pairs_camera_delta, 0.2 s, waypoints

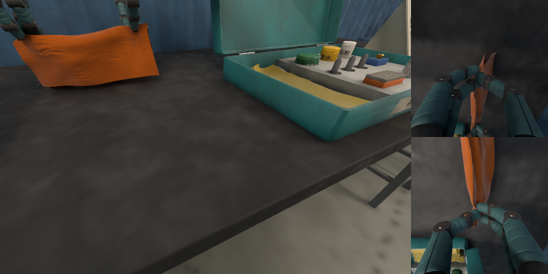R -150 -233 358, -1 79 61, -46 -54 70, 0, tips 0 -7 141, 12 3 144, -12 4 145. L -303 -182 292, 1 79 61, -46 -54 71, 0, tips 0 2 141, 12 -9 145, -12 5 144. Base. Head -26 37. Camera 151, 0 -80 -61

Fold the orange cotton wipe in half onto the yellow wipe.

R: position x=+0 y=-11 z=-12 rotation rx=+0.0 ry=-0.8 rz=-0.6 thumb thumb_x=+0 thumb_y=+20 thumb_z=-12 index index_x=+0 index_y=-17 index_z=-9 middle middle_x=+0 middle_y=-20 middle_z=-11 | L: position x=+1 y=-10 z=-12 rotation rx=+0.0 ry=-1.0 rz=-0.4 thumb thumb_x=+0 thumb_y=-19 thumb_z=-12 index index_x=+0 index_y=+19 index_z=-9 middle middle_x=+0 middle_y=+17 middle_z=-10 | base forward=+0 left=+0 turn_left=+0.0
